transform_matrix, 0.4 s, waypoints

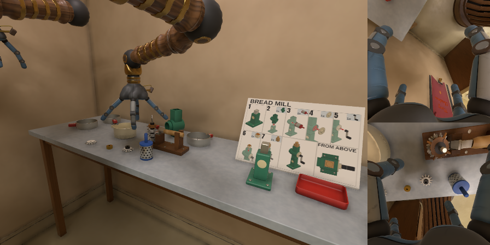R 626 108 142, 0 0 -100, -71 -70 0, 141, tips 0 -84 179, 146 0 158, 0 77 179, -146 0 157. L 279 678 389, 0 0 -100, 0 -100 0, 195, tips 0 110 179, 110 0 179, 0 -110 179, -110 0 179. Camera 77 -555 365, 79 55 -26, 58 -82 3
right matrix: 0.701 -0.714 0.003 0.626 -0.714 -0.701 -0.001 0.108 0.003 -0.001 -1.000 0.142; gripper: 0.141; thumb: 0.000 -0.084 0.179; index: 0.146 0.000 0.158; middle: 0.000 0.077 0.179; ring: -0.146 0.000 0.157
left matrix: 1.000 0.000 -0.002 0.279 0.000 -1.000 0.000 0.678 -0.002 0.000 -1.000 0.389; gripper: 0.195; thumb: 0.000 0.110 0.179; index: 0.110 0.000 0.179; middle: 0.000 -0.110 0.179; ring: -0.110 0.000 0.179

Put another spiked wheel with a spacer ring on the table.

right matrix: 0.671 -0.741 -0.003 0.648 -0.741 -0.671 -0.003 0.102 0.000 0.004 -1.000 0.154; gripper: 0.112; thumb: 0.000 -0.071 0.179; middle: 0.000 0.058 0.179; ring: -0.146 0.000 0.158
left matrix: 1.000 0.000 -0.001 0.279 0.000 -1.000 0.001 0.678 -0.001 -0.001 -1.000 0.389
